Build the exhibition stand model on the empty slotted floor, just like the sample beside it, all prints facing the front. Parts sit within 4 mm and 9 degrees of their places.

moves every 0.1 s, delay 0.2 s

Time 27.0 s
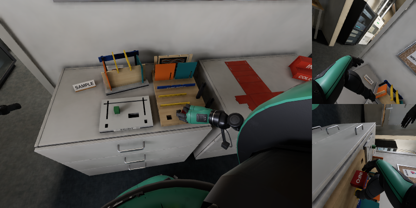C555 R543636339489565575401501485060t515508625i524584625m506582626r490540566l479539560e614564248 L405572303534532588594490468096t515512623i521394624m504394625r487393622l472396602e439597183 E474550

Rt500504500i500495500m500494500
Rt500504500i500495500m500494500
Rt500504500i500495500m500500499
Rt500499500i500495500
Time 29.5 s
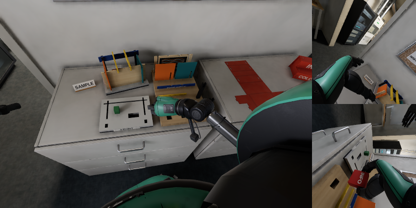C555 R504624339493572569401506485045t515514624i524574626m506574625r490543556l478542551e589591252 L405571303534532589594490468096t515512623i521394624m504394625r487393622l472396602e439597183 E474550

R442499500497500498500
R452505500497500499500e456515514
R468512500e471509506
R485515500499499500500e487504501
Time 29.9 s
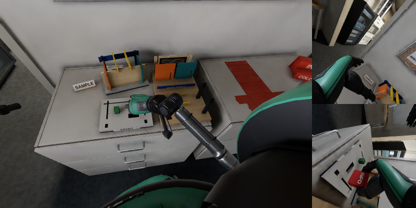C555 R482624339496574567402508484045t515514624i524574625m506574625r490543556l478542551e570600260 L405571303534532589594490468096t515512623i521394624m504394625r487393622l472396602e439597183 E474550

Re496501500
R500502500
hold
hold
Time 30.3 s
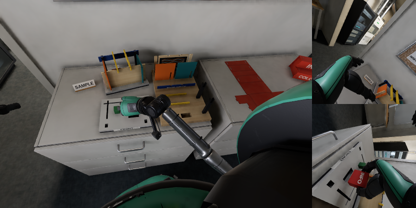C555 R478628339495575566402508483045t515514624i524574625m506574625r490543556l478542551e566600260 L405571303534532589594490468096t515512623i521394624m504394625r487393622l472396602e439597183 E474550

R499505499500500499500
R498510498500499497500
hold
Rt500518497
R500500500
